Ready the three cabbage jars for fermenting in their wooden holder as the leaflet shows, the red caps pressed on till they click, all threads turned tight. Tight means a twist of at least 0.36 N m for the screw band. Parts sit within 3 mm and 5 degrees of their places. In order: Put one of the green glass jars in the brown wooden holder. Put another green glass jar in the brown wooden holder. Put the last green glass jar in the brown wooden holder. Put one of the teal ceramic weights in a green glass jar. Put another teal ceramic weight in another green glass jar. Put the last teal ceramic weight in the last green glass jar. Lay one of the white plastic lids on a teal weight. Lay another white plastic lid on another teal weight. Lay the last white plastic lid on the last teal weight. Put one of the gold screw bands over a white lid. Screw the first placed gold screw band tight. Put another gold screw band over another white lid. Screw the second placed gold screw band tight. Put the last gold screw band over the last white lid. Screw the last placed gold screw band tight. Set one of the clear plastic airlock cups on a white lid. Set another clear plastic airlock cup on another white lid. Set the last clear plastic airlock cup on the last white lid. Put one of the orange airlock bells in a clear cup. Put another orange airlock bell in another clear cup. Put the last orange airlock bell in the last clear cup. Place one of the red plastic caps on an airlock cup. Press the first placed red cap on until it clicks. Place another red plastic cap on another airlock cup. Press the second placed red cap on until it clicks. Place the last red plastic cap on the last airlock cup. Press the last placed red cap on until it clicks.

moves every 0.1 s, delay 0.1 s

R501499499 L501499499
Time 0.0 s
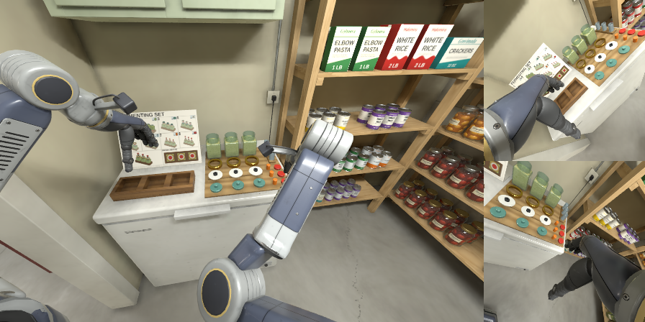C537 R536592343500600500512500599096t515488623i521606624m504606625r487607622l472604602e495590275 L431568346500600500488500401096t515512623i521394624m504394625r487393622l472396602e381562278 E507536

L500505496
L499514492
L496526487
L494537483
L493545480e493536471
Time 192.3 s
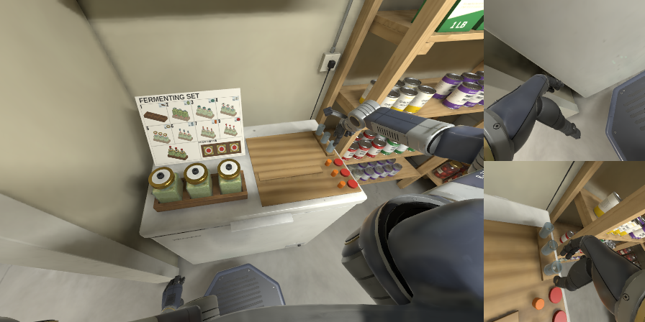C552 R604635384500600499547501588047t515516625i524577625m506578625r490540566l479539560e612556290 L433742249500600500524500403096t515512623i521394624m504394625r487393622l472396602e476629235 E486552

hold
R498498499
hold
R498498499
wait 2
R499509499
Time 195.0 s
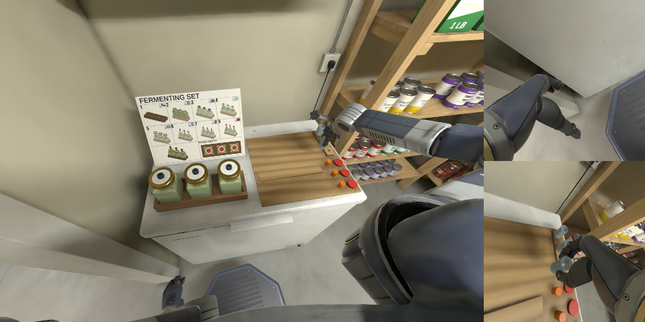C552 R587632379500600500542500591024t515528624i525567625m506567624r491540559l479540554e612553290 L433742249500600500524500403096t515512623i521394624m504394625r487393622l472396602e475629235 E486552

R449484483499494500500e493488509
R450485482499494500500t501522493i498488497r500501499l500501499e492491511
R449485482500494500500t501521493m500489496r500502499l500501499e490490513
R449484482500494500500i499488497e487491516
R448484482500495501500t501520494i498489497
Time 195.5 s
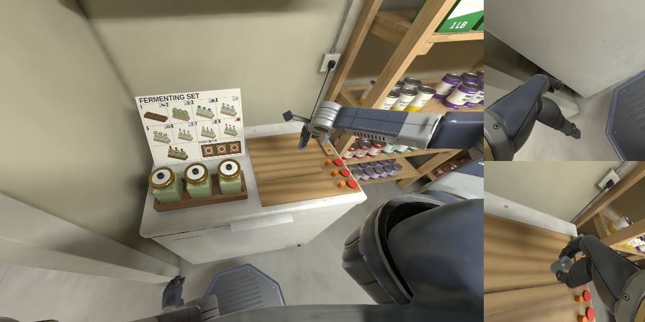C552 R559624370500600501532499595024t515528624i524567625m506567625r490542556l478541551e608547295 L433742249500600500524500403096t515512623i521394624m504394625r487393622l472396602e476628235 E486552

R449485482500495501500t501519494m499490496r500501499e487507519
R450485482499494500500i498490497e483507522
R449485482499494500500t501518494m500490497e477501525
R448484482500494500500t502519494e472495526
R449484482500495500500t502520494i499489497e468494526
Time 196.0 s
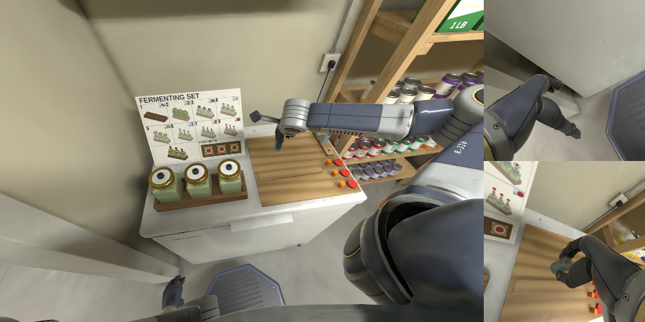C552 R531616360500600500522500598024t515528624i523567625m506567625r490543556l478542551e599547306 L433742249500600500524500403096t515512623i521394624m504394625r487393622l472396602e476629235 E486552

R449484482500495500500t502522493m499489496e466493525
R449485482500494500500e462495524
R449486482500494500500e460495522
R449488482500494500500e458495520
R448489482500494500500t502521494e455497518
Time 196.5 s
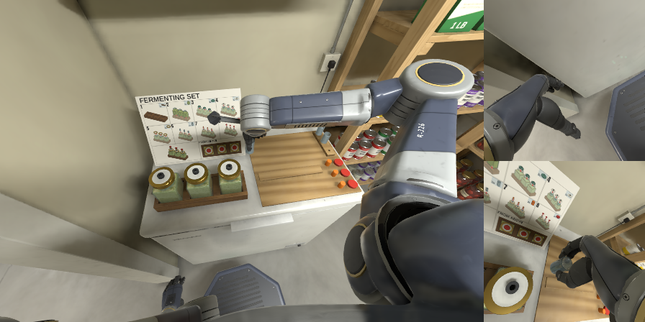C552 R503608351500600500511500599024t515528624i524567625m506567625r490543556l478542551e580544319 L433742249500600500524500403096t515512623i521394624m504394625r487393622l472396602e476629235 E486552

R448491482499495500500e453499515
R448494482500495500500e452500512
R448496481500494501500t501520494i498490497m500490496e451501508
R448497481500494501500e452502505
R448497482500494500500t501518494m500491496e450503501
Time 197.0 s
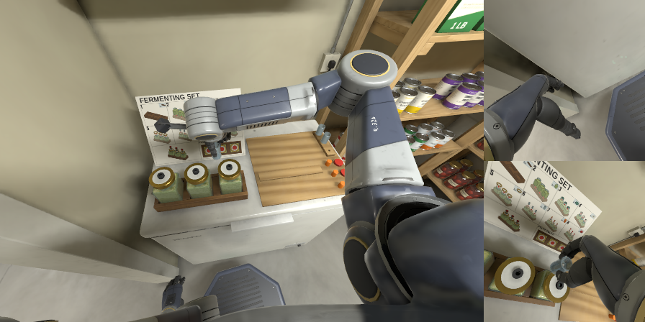C552 R475605342500600500501500600024t515528624i524567625m506567625r490543556l478542551e554543327 L433742249500600500524500403096t515512623i521394624m504394625r487393622l472396602e476629235 E486552

R448498482500494500500e451504498
R448499481500495501500e450505494
R449499481501495501500t502521493m500490496e452505491
R450499482501494500500t502523492i499489497m500489496e455506488
R452499483500494501500t502524492i499488497e457504485
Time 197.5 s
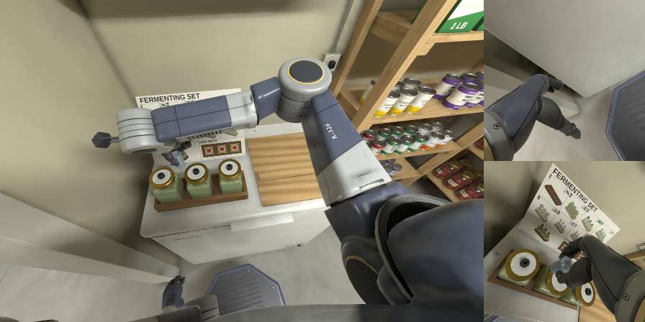C552 R446604332500600500490500600024t515528624i524567625m506566625r490543556l478542551e527545325 L433742249500600500524500403096t515512623i521394624m504394625r487393622l472396602e476629235 E486552

R463500486500496501500
R477500491
R490500496500499501500
Rt502521493i498489496m500490496
Rt502520494i498490497
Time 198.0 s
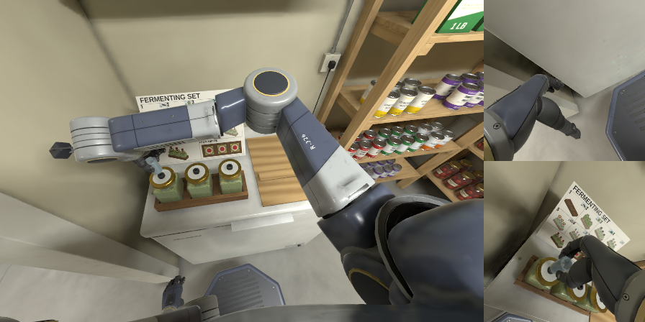C552 R431604327500600500485500599024t515528624i524566625m506567625r490543556l478542551e512547319 L433742249500600500524500403096t515512623i521394624m504394625r487393622l472396602e477629235 E486552

Rm500491497
hold
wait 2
R502500499
hold
R502499499
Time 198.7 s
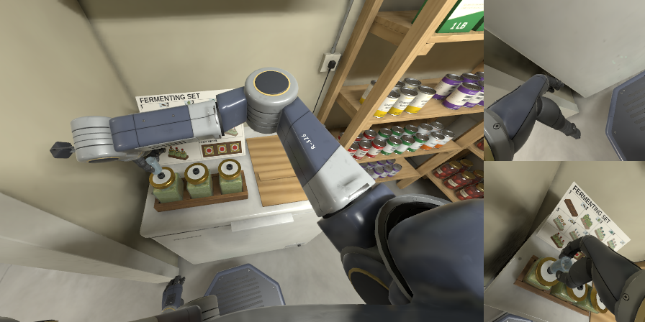C552 R431604327499600500485500599024t515528624i524566625m506567625r490543556l478542551e512547319 L433742249500600500524500403096t515512623i521394624m504394625r487393622l472396602e476629235 E486552

hold
R501499499
R503501499500500504500
R506505500500500511500
R510507501499500516500
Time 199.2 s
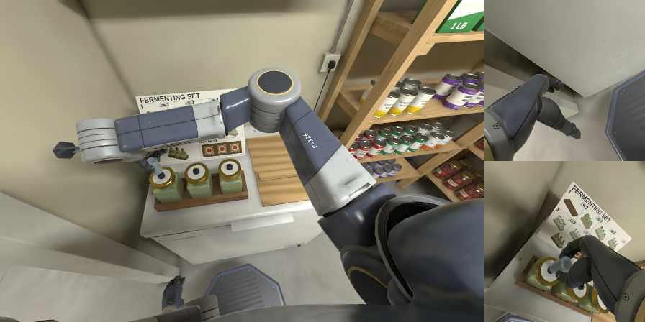C552 R432605327495600500485500599024t515528624i524566625m506567625r490543556l478542551e514547320 L433742249500600500524500403096t515512623i521394624m504394625r487393622l472396602e477629235 E486552

R512506501497500519500e535510515
R511504500498500515500e530507511
R507503499499500507500
R503502499
R502500499500500499500
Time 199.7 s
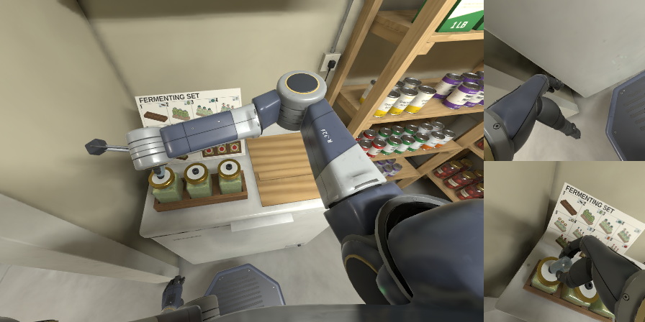C552 R435608328472596497485499599024t515528624i524566625m506567625r490543556l478542551e528551326 L433742249500600500524500403096t515512623i521394624m504394625r487393622l472396602e476629235 E486552

R500500499501500495500
R495500499502500489500
R490500498502500484500
R489500497503500482500
R491502497503500486500
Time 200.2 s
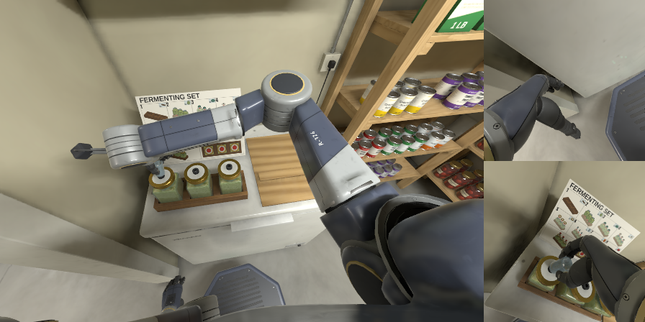C552 R433608328490599499485499599024t515528624i524566625m506567625r490543556l478542551e520550323 L433742249500600500524500403096t515512623i521394624m504394625r487393622l472396602e476628235 E486552

R495506498502500493500e482499491
R500507499501500497500
hold
hold
hold
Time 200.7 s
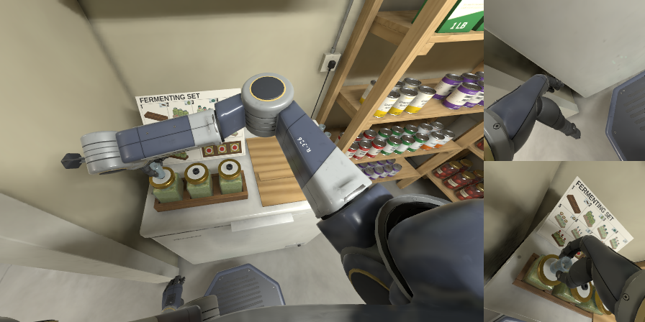C552 R432611327501600502485499599024t515528624i524566625m506567625r490543556l478542551e511549319 L433742249500600500524500403096t515512623i521394624m504394625r487393622l472396602e476629235 E486552

R500500499
Rt501510498i499495499m500495499
Rt501500500i500500501m500499500
Rt500499500i500502500m500501500
Rt500498500i500503500m500503500
R501500499t500497500i500504500m500504500
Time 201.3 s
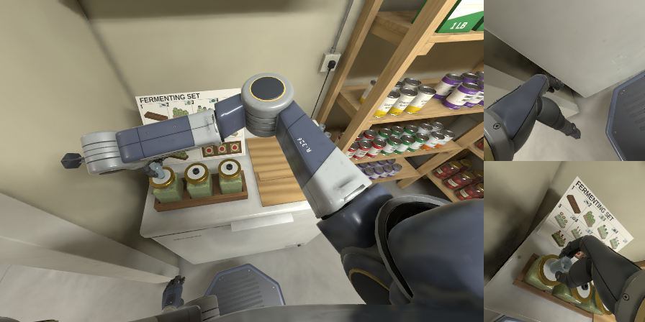C552 R432611327501600502485498599028t515525624i524568626m506568625r490543556l478542551e511550319 L433742249500600500524500403096t515512623i521394624m504394625r487393622l472396602e476629235 E486552

Rt500493500i500507500m500507500r500499502l500499501
Ri500505500r500498506l501497503
Rr500499504l501498505
Rr500497504
Rr500499505l500500502
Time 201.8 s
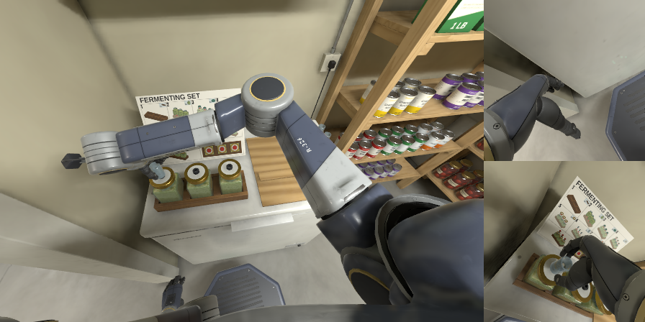C552 R432611327501600502485498599042t515519624i524575626m507575625r490541560l479539555e511550319 L433742249500600500524500403096t515512623i521394624m504394625r487393622l472396602e476629235 E486552

R501494499l500500502
R501484499499500500500r500501503
R505473501t500497500i500503500m500502500l500500502
R512464505499501500500r500500501e512480502
R525470509500502500500t500498500l500500502
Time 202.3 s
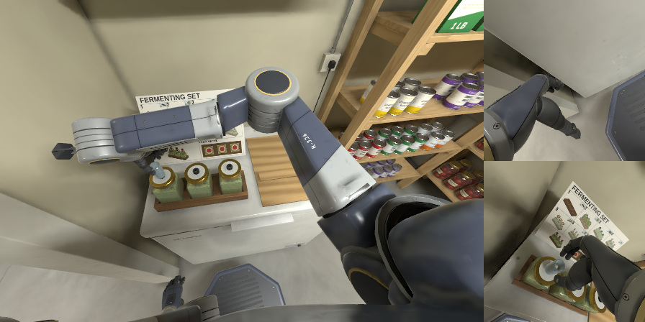C552 R433602328501600501485500599045t515517624i524577626m507577625r490540565l478539558e513547319 L433742249500600500524500403096t515512623i521394624m504394625r487393622l472396602e476629235 E486552

R540489515500504500500
R549505520500505500500e542499515
R551511521500505500500e545500513
R550511520500506500500e545501510
R549511519500506500500e545503507
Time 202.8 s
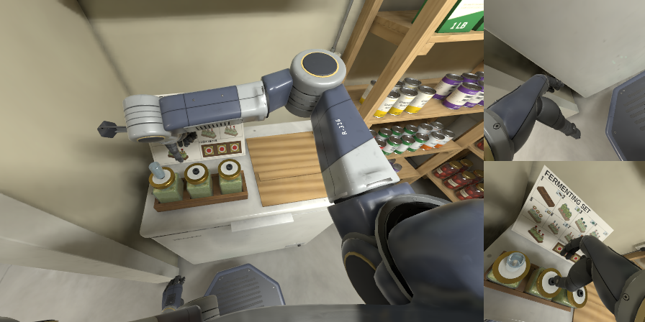C552 R456600337500600501493499600047t515516624i524578626m507578625r490540566l478539560e532542325 L433742249500600500524500403096t515512623i521394624m504394625r487393622l472396602e476629235 E486552

R549511519500505500500e545501503
R550511520500505500500e546502500
R550510521500506499500e545504498
R549511520499506499500e544504495
R549511519499505500500e543503491
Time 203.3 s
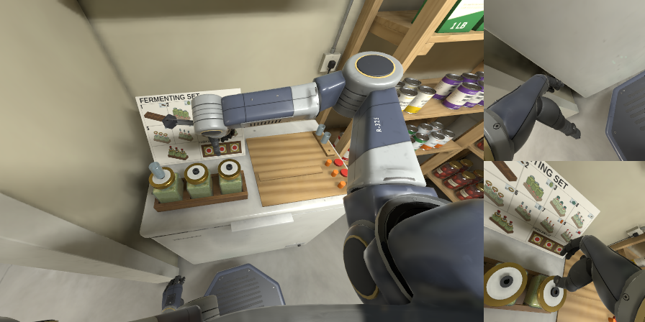C552 R483607349500600500504500600047t515516624i524578626m507578625r490540566l478539560e557544327 L433742249500600500524500403096t515512623i521394624m504394625r487393622l472396602e476629235 E486552

R549511520500505500500e543503488
R549511520501505500500e540503486
R549511519500506499500
R549510519500506499500
R549511520500505500500e534504481
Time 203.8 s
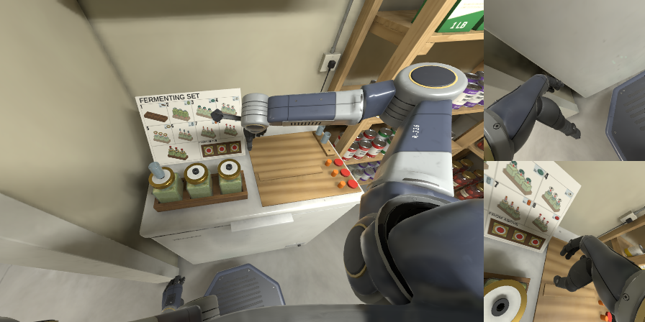C552 R510613360500600500514500599047t515516624i524578626m507578625r490540566l478539560e580545320 L433742249500600500524500403096t515512623i521394624m504394625r487393622l472396602e476629235 E486552

R549511520500505500500
R548510520501506500500
R548510520501506500500e525506481
R549511520500505500500e521505482
R549510520500505500500e517505484
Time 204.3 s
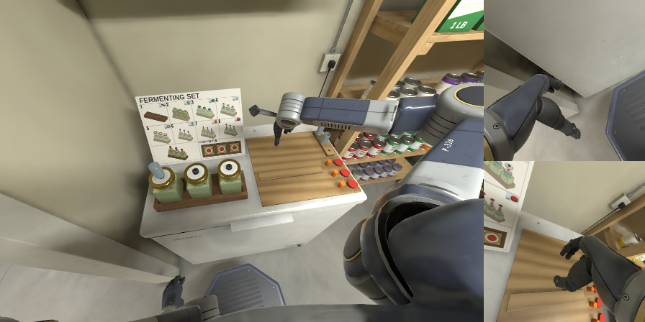C552 R537619372500600500524500597047t515516624i524578626m507578625r490540566l478539560e596549309 L433742249500600500524500403096t515512623i521394624m504394625r487393622l472396602e476629235 E486552

R548510519501505499500e514507486
R548510519501506500500e513509487
R548511519500506500500e511510489
R548510520500505500500e509508490
R548510520501505500500e507509492
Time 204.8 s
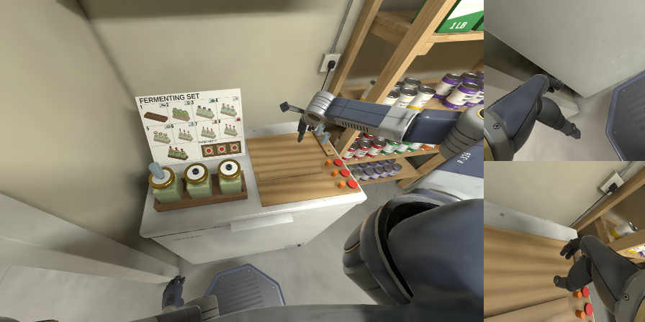C552 R564626383500600499534501594047t515516624i524578626m507578625r490540566l478539560e605553301 L433742249500600500524500403096t515512623i521394624m504394625r487393622l472396602e476629235 E486552

R549510520501506499500e504510496
R548510519500506499500e501511500
R547510519501505500500e500513502
R546510519501505500500e498513503
R540508516501505500500e496511506
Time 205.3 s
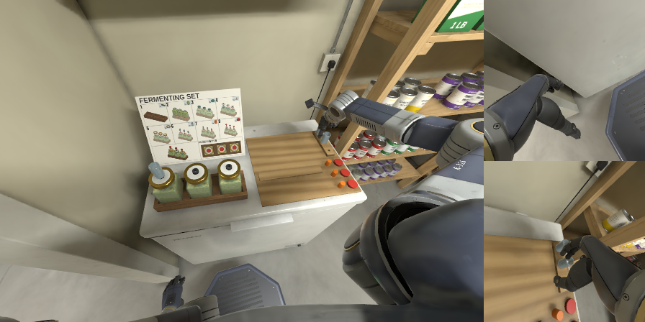C552 R591632394500600500543500590047t515516624i524578626m507578625r490540566l478539560e607559299 L433742249500600500524500403096t515512623i521394624m504394625r487393622l472396602e476629235 E486552

R528505511
R516502506501502499500
hold
hold
hold
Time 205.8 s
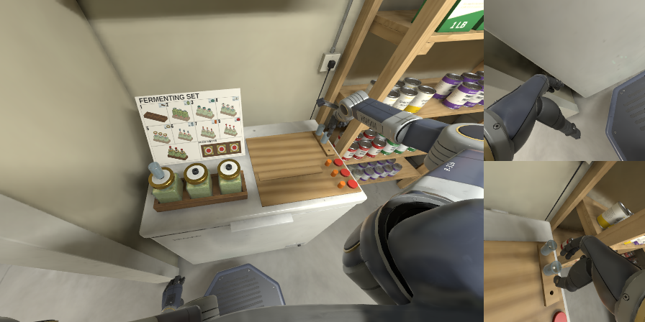C552 R602635399500600500547500588047t515516624i524578626m507578625r490540566l478539560e605563301 L433742249500600500524500403096t515512623i521394624m504394625r487393622l472396602e475629235 E486552

R500499499500500500500
R500499499
hold
R498504499
R498513499
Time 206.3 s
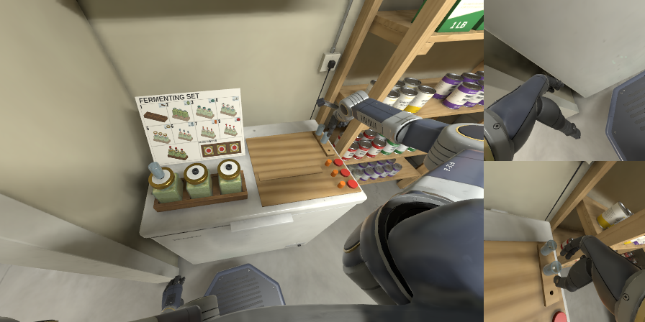C552 R603635399500600500547500588047t515516624i524578626m507578625r490540566l478539560e605563301 L433742249500600500524500403096t515512623i521394624m504394625r487393622l472396602e475629235 E486552

R497520499
R497521498
R498515499500500500500
R499506499
hold
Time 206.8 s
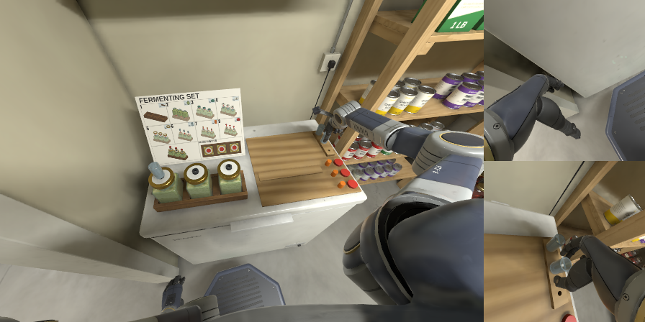C552 R602644399500600500548500588047t515516624i524578626m507578625r490540566l478539560e604568302 L433742249500600500524500403096t515512623i521394624m504394625r487393622l472396602e475629235 E486552

R499499498
Rt500509500i500491500m500491500
Rt500513500i500488500m500488500
Rt500509500i500491500m500492500
Rt501507499i499496499m500497499r500500499l501500499
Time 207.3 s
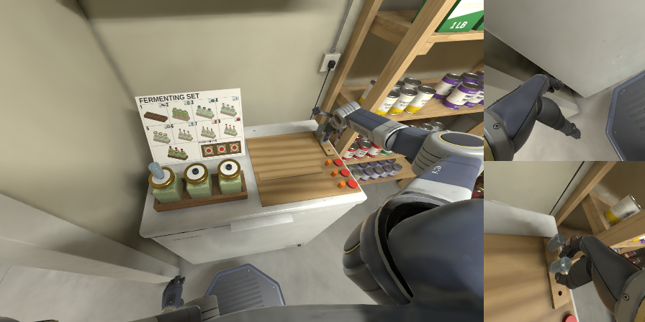C552 R602644399500600500548500588028t515525624i524568626m507568626r490540566l478539560e604569302 L433742249500600500524500403096t515512623i521394624m504394625r487393622l472396602e475629235 E486552

Rt501516496i498493498m499493497r500500497l501500497
Rt502526491i498488496m499488495
R499493499t502526491i498487496m499487495r500500497l501500497
R498483498i498485496m500486495r500500497e502489499
R489477493500498500500r500500497l500500498e505483496
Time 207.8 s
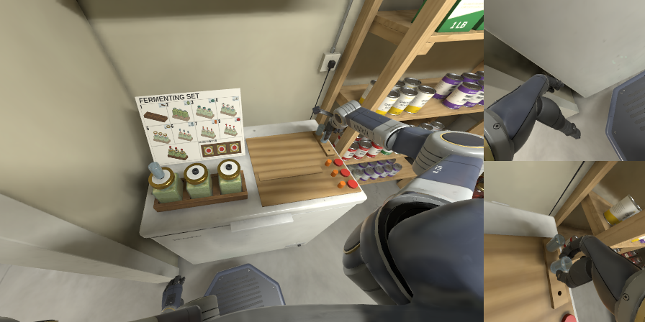C552 R601643399500600500548500588024t515529624i523567625m506567625r490540562l479539556e604568302 L433742249500600500524500403096t515512623i521394624m504394625r487393622l472396602e475629235 E486552

R472476485500496500500r500500497l500500498e507482493
R458479479500495500500t502524491i499487496m500488495r500500497l500500498e506483493
R453482477500494500500t502522493i499488497m500489496l500501498e503484496
R451484476500493500500t501520493i499489497r499501498l500501498e501485498
R452485476499494500500t501519494i498490497m499490496e500488499
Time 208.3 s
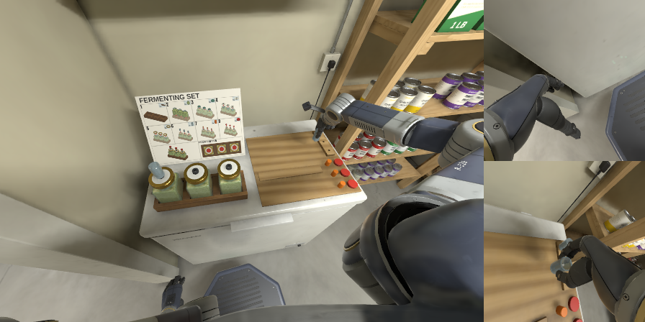C552 R583631390500600500540500592024t515528624i524567625m506567625r491540558l479540553e607558298 L433742249500600500524500403096t515512623i521394624m504394625r487393622l472396602e476628235 E486552

R452485476499494501500t501518495m499491497l500501499e497490503
R451485476500493501500t501517495i498491497r500501499e495489505
R451485476500493500500l500501499e493488507
R451485476500494500500r500502499l500501499e491491510
R450485476499494500500t502519494e488492513
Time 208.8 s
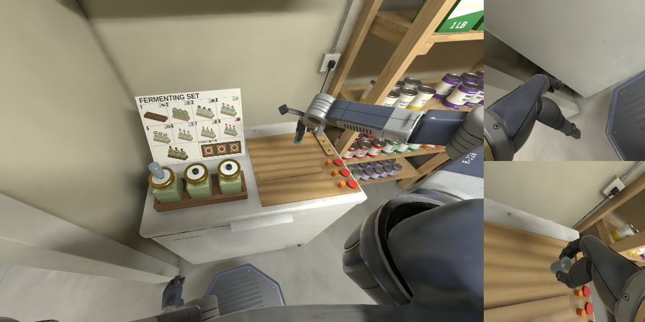C552 R557624378500600500528500596024t515527624i523567625m505567625r490541557l478541551e606551300 L433742249500600500524500403096t515512623i521394624m504394625r487393622l472396602e476629235 E486552

R451485476499493500500t502521493i499489497m500490496e486491514
R452485476500493500500t502522493m500489496e483493516
R452485476500494500500e482492517
R451485476499494500500e479493519
R451485476499493500500e474493520
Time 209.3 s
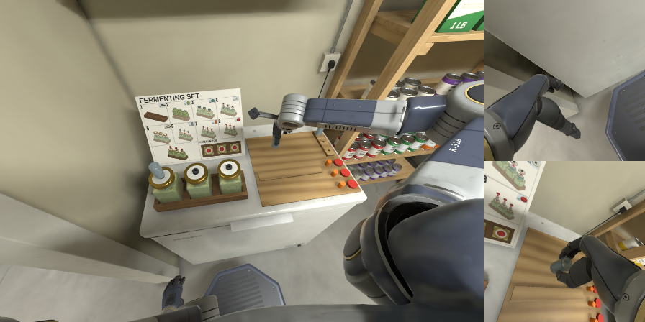C552 R530616365500600500517500599024t515528624i524567625m506567625r490542556l478542551e598547308 L433742249500600500524500403096t515512623i521394624m504394625r487393622l472396602e476629235 E486552

R451485476500493500500e471492520
R452485476500494500500e468494520
R452486476500494500500e466494519
R452486476500494500500e463493518
R451487476500493501500e460494516
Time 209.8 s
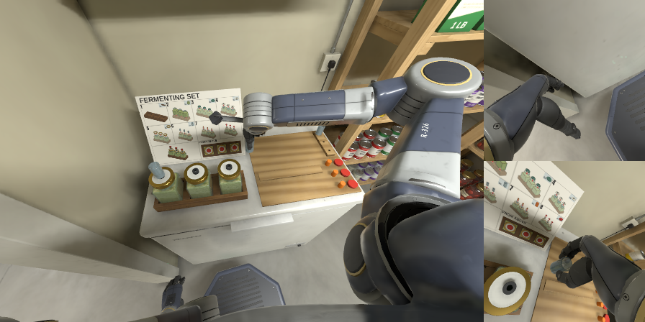C552 R504608352501600500504500600024t515528624i524567625m506567625r490542556l478542551e582543318 L433742249500600500524500403096t515512623i521394624m504394625r487393622l472396602e476629235 E486552

R451489476500493501500e458496514
R451492476499494500500e456500513
R450496475500494500500e451500510
R450498475500493500500e452501507
R452499476500493500500e454504504
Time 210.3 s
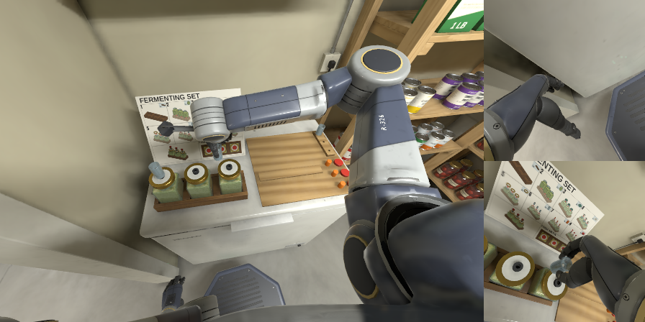C552 R476604340500600500492500600024t515528624i524567625m506567625r490542556l478542551e558541326 L433742249500600500524500403096t515512623i521394624m504394625r487393622l472396602e476629235 E486552

R460500479500495500500e460504501
R471501484500496501500e471502499
R484500491e484502499
R495499496
R500499499
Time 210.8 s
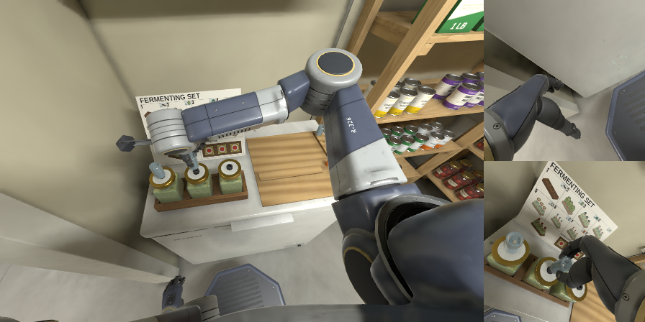C552 R460604332500600500485500599024t515528624i524567625m506567625r490542556l478542551e539542327 L433742249500600500524500403096t515512623i521394624m504394625r487393622l472396602e476629235 E486552

hold
hold
R504503499500500507500
R508507500499500515500
R512508501498500518500
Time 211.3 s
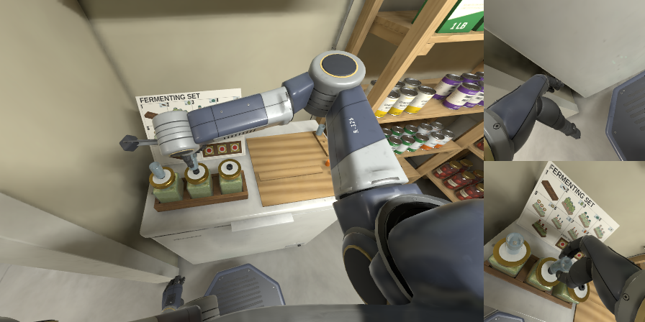C552 R460605332493600499485499599024t515528624i524567625m506567625r490542556l478542551e542543327 L433742249500600500524500403096t515512623i521394624m504394625r487393622l472396602e477629235 E486552

R512506501497500517500t501521493e539515501
R508503499498500511500
R504501499
R502500499
R501501499500500498500
